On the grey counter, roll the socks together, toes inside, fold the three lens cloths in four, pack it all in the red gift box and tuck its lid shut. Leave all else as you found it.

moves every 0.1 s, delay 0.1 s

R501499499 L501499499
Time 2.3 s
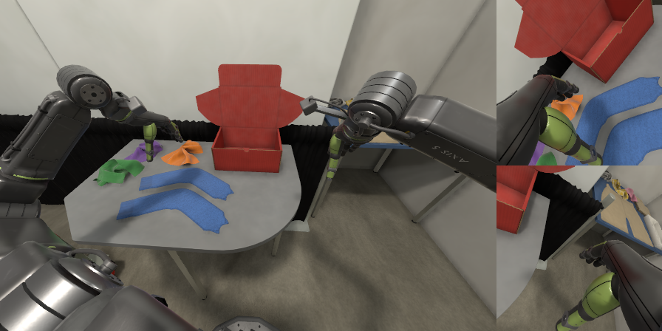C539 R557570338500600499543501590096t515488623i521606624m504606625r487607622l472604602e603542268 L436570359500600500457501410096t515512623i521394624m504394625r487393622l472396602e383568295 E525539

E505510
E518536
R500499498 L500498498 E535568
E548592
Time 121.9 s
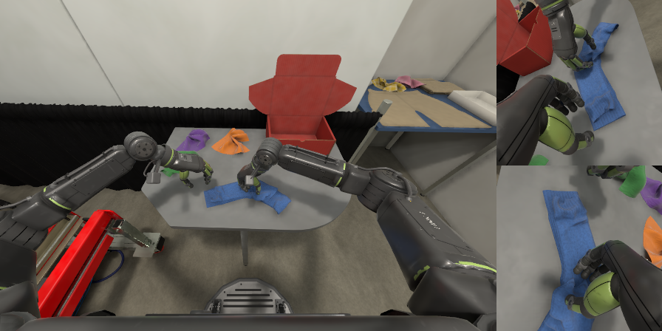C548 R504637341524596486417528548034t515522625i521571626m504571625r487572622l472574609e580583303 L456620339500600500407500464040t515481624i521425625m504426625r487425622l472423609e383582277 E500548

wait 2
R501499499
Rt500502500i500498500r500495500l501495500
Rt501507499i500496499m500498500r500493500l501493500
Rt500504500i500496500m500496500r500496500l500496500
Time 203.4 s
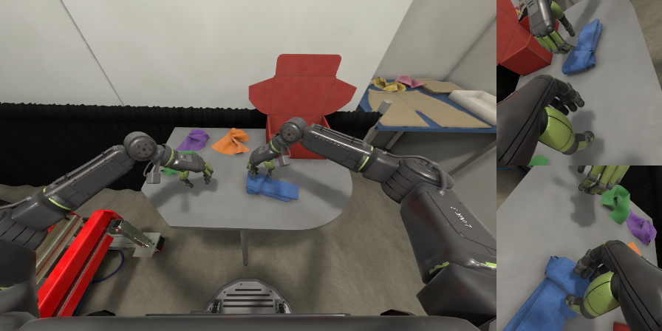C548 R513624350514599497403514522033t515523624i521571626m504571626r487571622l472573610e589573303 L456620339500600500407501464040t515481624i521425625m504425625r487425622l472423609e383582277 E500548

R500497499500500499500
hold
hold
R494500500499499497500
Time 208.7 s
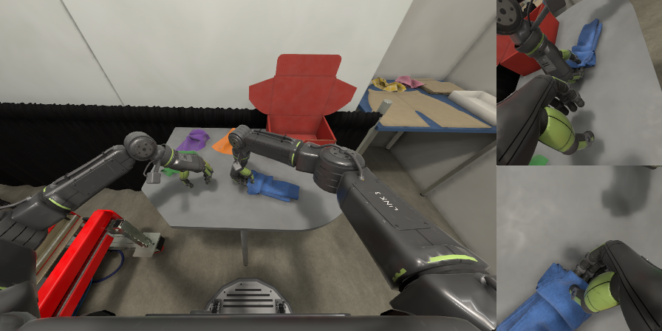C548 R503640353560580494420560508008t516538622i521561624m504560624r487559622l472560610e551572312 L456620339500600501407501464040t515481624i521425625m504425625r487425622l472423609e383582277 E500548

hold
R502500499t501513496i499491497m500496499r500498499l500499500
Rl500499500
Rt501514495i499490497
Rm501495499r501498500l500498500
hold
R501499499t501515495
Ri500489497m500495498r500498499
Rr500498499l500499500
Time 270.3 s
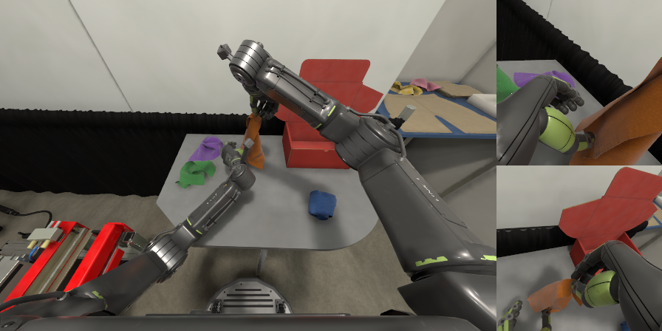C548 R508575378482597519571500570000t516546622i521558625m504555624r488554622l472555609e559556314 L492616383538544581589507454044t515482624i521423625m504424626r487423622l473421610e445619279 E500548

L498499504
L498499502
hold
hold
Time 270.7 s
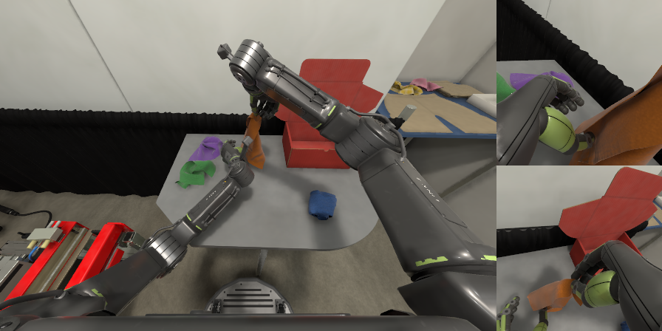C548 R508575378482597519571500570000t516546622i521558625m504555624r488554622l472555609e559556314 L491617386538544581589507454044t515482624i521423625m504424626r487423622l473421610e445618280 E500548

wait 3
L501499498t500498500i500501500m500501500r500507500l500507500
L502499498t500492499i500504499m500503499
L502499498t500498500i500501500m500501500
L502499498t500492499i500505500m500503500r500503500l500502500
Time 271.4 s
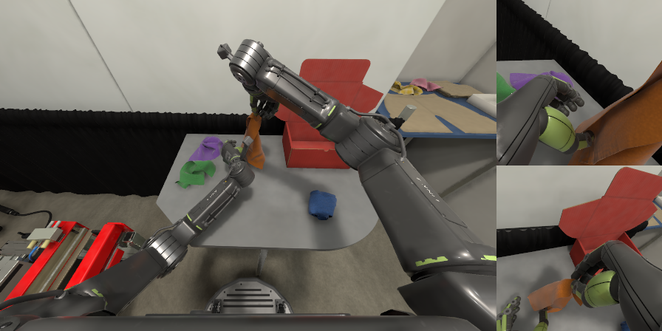C548 R508575378482597519571500570000t516546622i521558625m504555624r488554622l472555609e559556314 L491617385538544581589507454037t515478624i521426625m504426625r487429622l473427610e445618280 E500548

L502499497t500498500m500504500l500501500
L502499497t500497500i500505500m500505500r500503500l500503500
L502499497t500498501i500505500m500505500r500503500
Lt500497500i500505500m500505500r500505500l500505500
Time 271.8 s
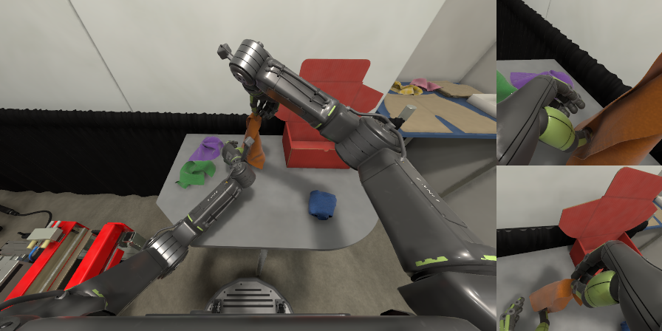C548 R508575378482597519571500570000t516546622i521558625m504555624r488554622l472555609e559556314 L492617385538544581589507454030t515475624i521430625m504430625r488431622l473429610e445618280 E500548

L501499498t499496500i500505500m500505500
L502499498i500502500m500501500r500504500l500505500
L502499497t500490498i500505499m500502499r500504500l500504500
Lt500496500i500505500m500505500r500505500l500505500
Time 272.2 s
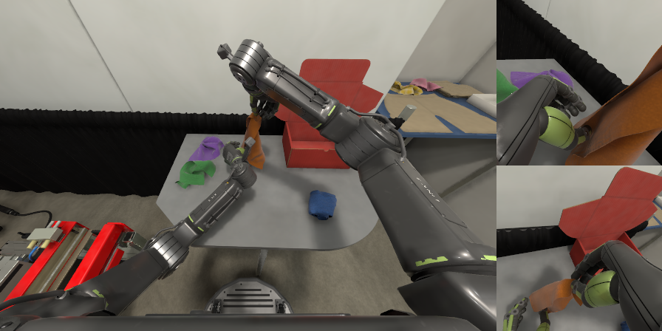C548 R508575378482597519571500570000t516546622i521558625m504555624r488554622l472555609e559556314 L493617384538544581589507454022t515471624i521435625m504434625r488436622l473434610e446618280 E500548

L501499498m500505500
L502499498t500499501i500503500r500504500l500504500
L502500497t500498500i500504500m500505500r500503500
L502499497t500496500i500505500m500505500r500505500l500506500
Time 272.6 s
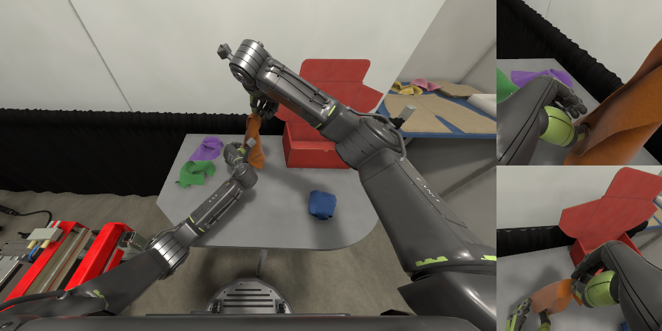C548 R508575378482597519571500570000t516546622i521558625m504555624r488554622l472555609e559556314 L494617384538544581589507454012t515467624i521440625m504439625r487441622l472439610e446619280 E500548

Lt500496500m500505500r500505500l500506500
L501499498i500505500m500505500r500505500l500506499
Lt500496500i500505500m500505500r500505500l500506499
Lt500496500i500505500m500505500r500505500l500506500
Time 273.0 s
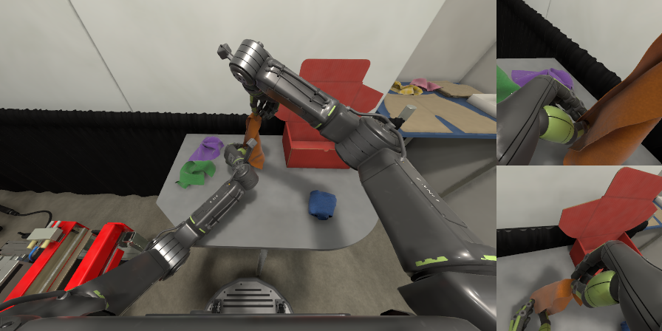C548 R508575378482597519571500570000t516546622i521558625m504555624r488554622l472555609e559556314 L494617383538544581589507454002t515463624i521445625m504445625r487447622l472446609e447619279 E500548

Lt500496500i500505499m500505500r500506500
Lt500495500i500506499m500505500
Lt500494500m500505500
Lt500493499
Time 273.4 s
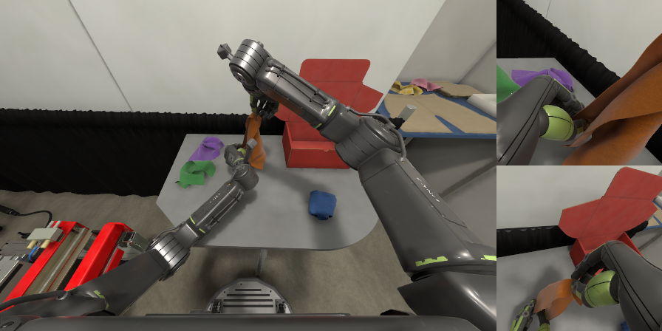C548 R508575378482597519571500570000t516546622i521558625m504555624r488554622l472555609e559556314 L494617383538544581589507454000t515461625i521448626m504450626r487453622l472451610e447619279 E500548

Lt501489497i499507498m500503499
Lt502480493i499512496m501506497
Lt503472488i498516493m501508495
hold
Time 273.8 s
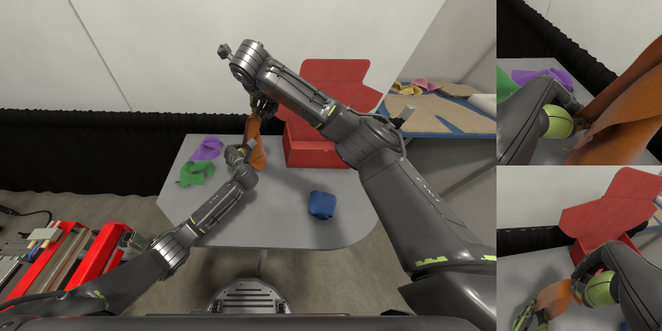C548 R508575378482597519571500570000t516546622i521558625m504555624r488554622l472555609e559556314 L494617383538544581589507454000t515460626i522449626m504451626r487453622l472451610e447619279 E500548

hold
L500499499
hold
hold
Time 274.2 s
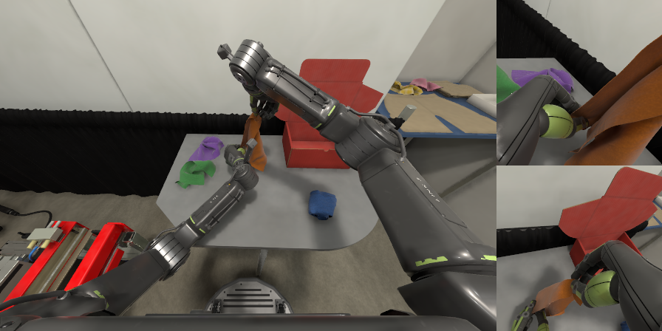C548 R508575378482597519571500570000t516546622i521558625m504555624r488554622l472555609e559556314 L494617383538544581589507454000t514459625i518448626m504452626r487453622l472451610e447619279 E500548

hold
hold
hold
hold
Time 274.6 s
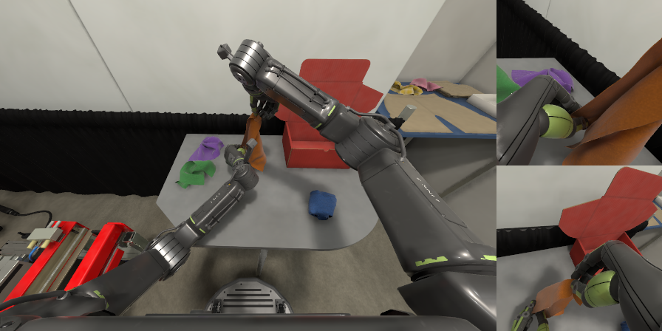C548 R508575378482597519571500570000t516546622i521558625m504555624r488554622l472555609e559556314 L494617383538544581589507454000t514459625i517448626m504452626r487453622l472451610e447619279 E500548

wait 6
Lt504473488i502517493
Lt504472487m501508496
hold
hold
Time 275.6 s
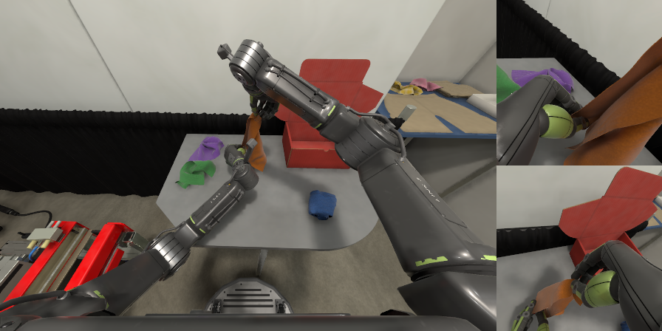C548 R508575378482597519571500570000t516546622i521558625m504555624r488554622l472555609e559556314 L494617383538544581589507454000t515459625i519448626m503453625r487453622l472451610e447619279 E500548

hold
hold
Li500518493
hold
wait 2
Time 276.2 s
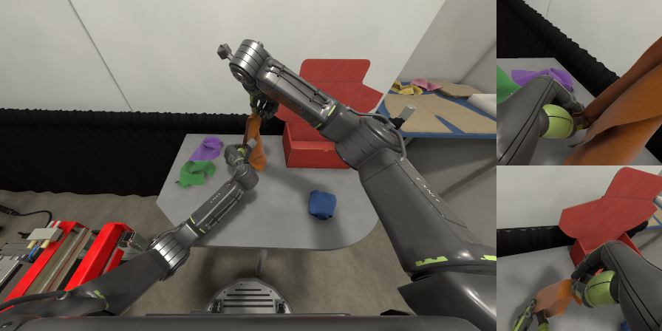C548 R508575378482597519571500570000t516546622i521558625m504555624r488554622l472555609e559556314 L494617383538544581589507454000t517458625i522448626m503455625r487453622l472451610e447619279 E500548

Lt501472487
hold
hold
hold
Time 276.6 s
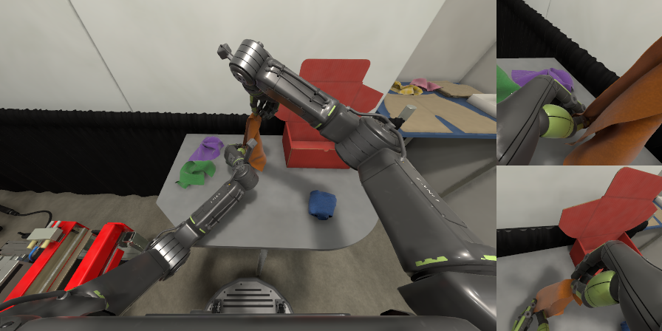C548 R508575378482597519571500570000t516546622i521558625m504555624r488554622l472555609e559556314 L494617383538544581589507454000t517458625i523449626m503456624r487453622l472451610e447619279 E500548

R502499498501497499500 L496496498500502502500
R504499497501494498500e512496499 L493494497499505504500
R506499496502490497500e518491499 L489492495498507507500
R507498495502488496500 L487489494498509509500
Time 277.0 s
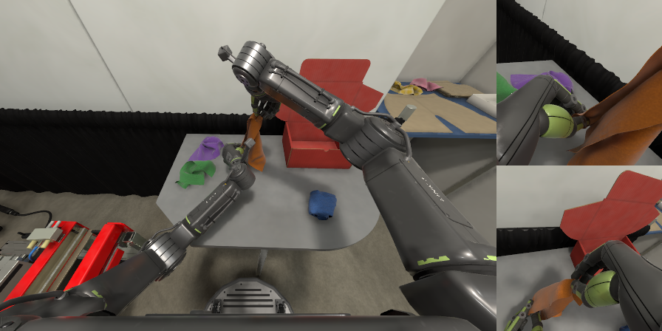C548 R509575377483597519567498574000t516546622i521558625m504555624r488554622l472555609e562555314 L492616382540547579586510450000t517458625i523449626m503456624r487453622l472451610e444619279 E500548

R508499495502487496500 L486488493498510510500
R508499494502487496500 L487488493498510510500
R507500494502488497500 L488489493498510510500
R507500493502488497500 L489488493498510510500t501473488e473490505
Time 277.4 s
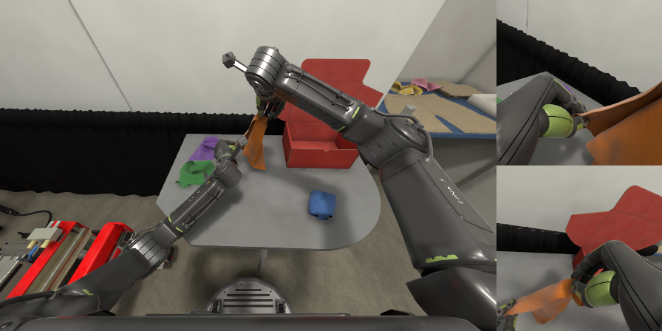C548 R512575376485597519551491586000t516546622i521558625m504555624r488554622l472555609e571555313 L487612379543555571576521438000t517457625i523448626m504456624r487454622l472451610e433618280 E500548

R507500493502489497500 L491488492498510510500e474488506
R507500493503489496500 L493488492498510510500
R506500492503489496500 L494488491497510510500
R506500491502489497500 L494487491497510510500
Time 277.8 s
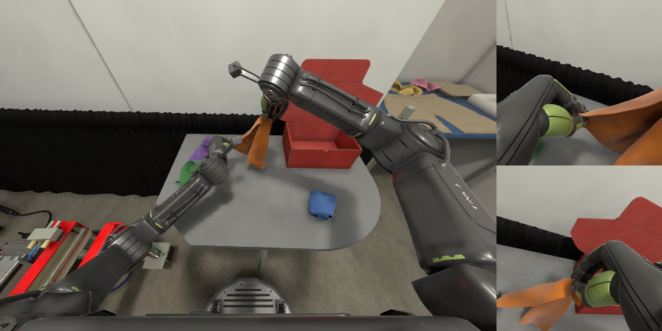C548 R515576373487597520535486592000t516546622i521558625m504555624r488554622l472555609e578556310 L483608376544564563562529427000t516456625i523448626m503456624r487454622l472451610e422614281 E500548

R506500490502489497500 L495487490498510510500
R506501489502490497500t502514494 L496486489498510510500
R506502489502490497500 L496486488498510510500
R506503489502490497500 L497486488498510510500
